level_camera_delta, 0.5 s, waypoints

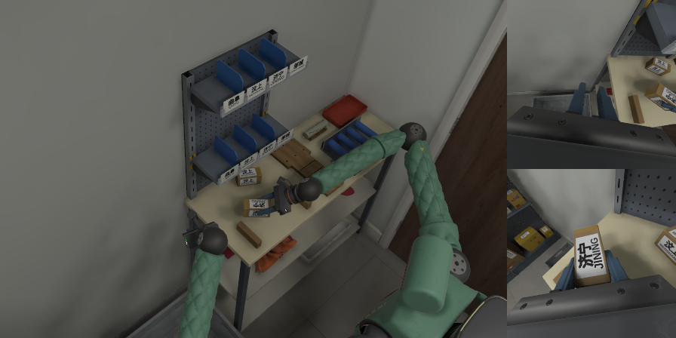R 144 1539 1109, -84 54 -3, -4 0 100, 48. L -94 1409 904, -33 71 62, 88 0 47, 22. Base. Camera 1656, 6 76 64, 100 -8 0

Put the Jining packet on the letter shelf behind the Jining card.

R548396521499538500499 L500500500 B500500500
